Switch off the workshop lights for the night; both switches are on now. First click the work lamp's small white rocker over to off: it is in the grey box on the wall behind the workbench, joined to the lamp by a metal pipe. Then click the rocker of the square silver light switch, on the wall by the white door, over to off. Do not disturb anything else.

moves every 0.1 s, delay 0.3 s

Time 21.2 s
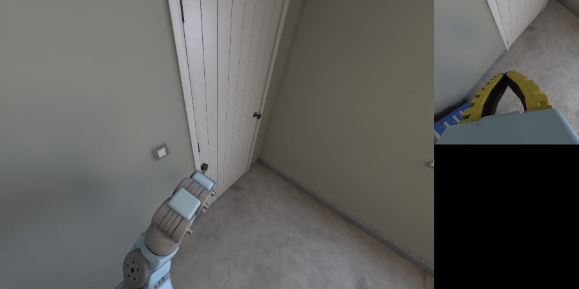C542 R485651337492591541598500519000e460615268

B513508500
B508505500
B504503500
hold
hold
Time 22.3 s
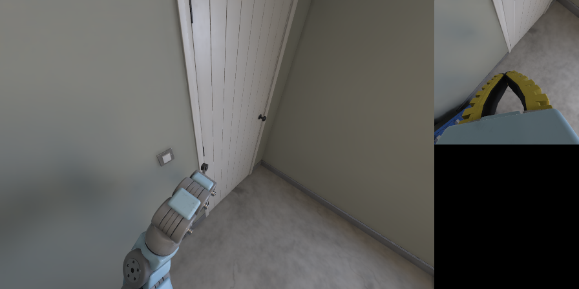C542 R485651337492591541598500519000e459615269

R473490523512490505500e504511500
R471489525512489505500e505510500
R471490524512488506500e507510501
R471490523512488507500e510513505
R472489522512488506500e512516508
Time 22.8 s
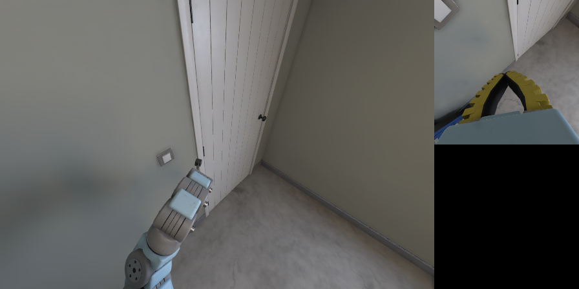C542 R476648345481584551595502531000e460618269

R472489522512487506500e512512507
R473490521512487507500e514512508
R475491520512488507500e515514509
R476492518511488507500e517515510
R480494514510489506500e515513508
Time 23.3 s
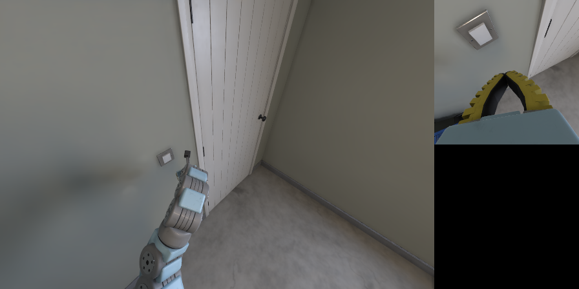C542 R460642358461569561585503552000e465624273

R485497511508492505500e512512506
R490499507505495504500e510511505
R495500504504496503500e508509503
Re505506501
hold
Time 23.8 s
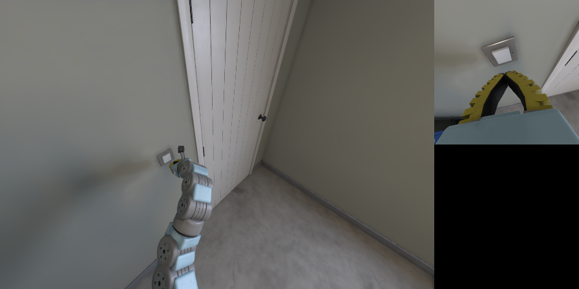C542 R448639368442553562573501568000e473630279

hold
hold
hold
R491505509
R482509518
R479509521
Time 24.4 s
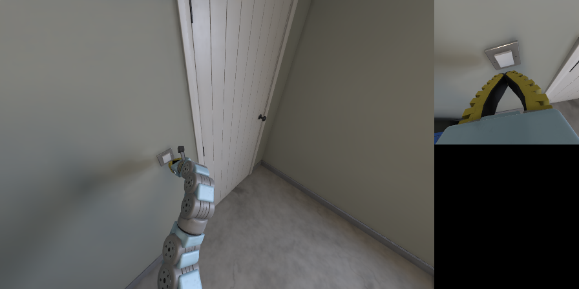C542 R447638369438550561571500571000e475633279

R481508519
R487505515
R491503509
R494500507
R495500505
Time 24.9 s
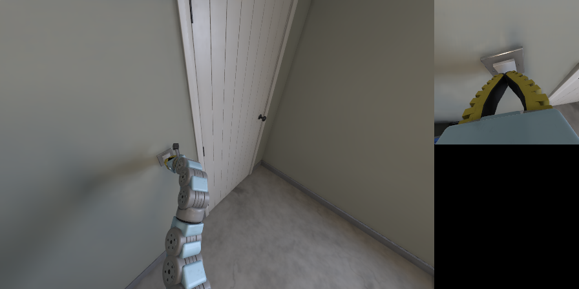C542 R438642377438550561570500571000e476633285

hold
hold
R504501494497501497500
R511503485493503494540
R516507474490504492540
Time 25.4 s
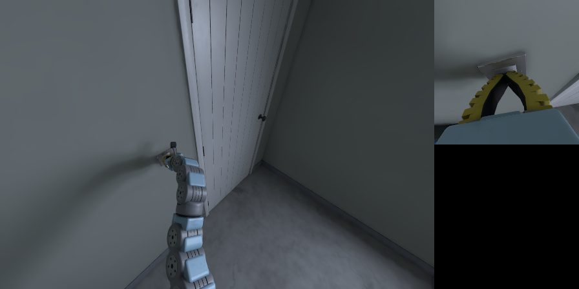C542 R435643380438550561571500571000e477632287

R519509466488505491540
R517514461487505490540
R516516459487505489540e480496482
R514517458487505489535e475490479
R514517458486505490500e474484478
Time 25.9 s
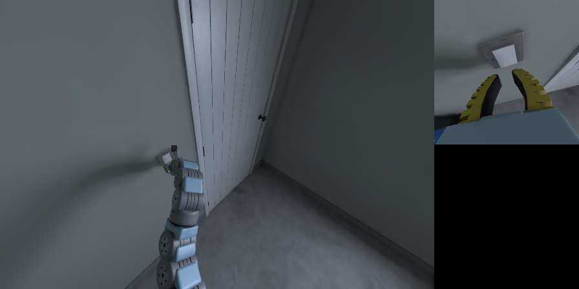C542 R442646369448563557574501567036e471631281

R513517457486505490500e474483478
R513516458487504490500e476483478
R511515463488503491500e480483481
R510511473491503492500e486489487
R505505485495502495500e493496494
